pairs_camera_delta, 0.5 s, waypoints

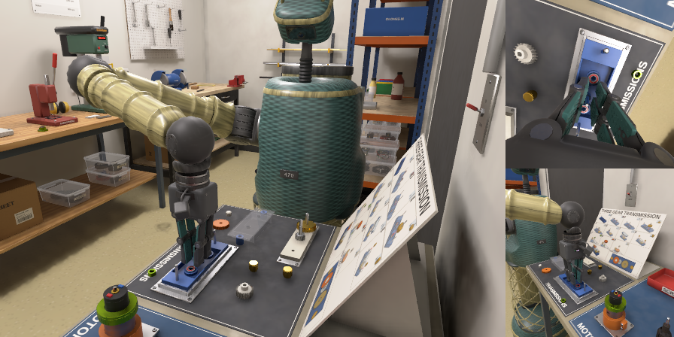R -114 168 698, -1 95 32, -92 -13 38, 15. Camera 429, 1 -95 -32

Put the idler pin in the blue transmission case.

position x=+1 y=-16 z=-5 rotation rx=-1.2 ry=-0.2 rz=+0.4 grip=-3
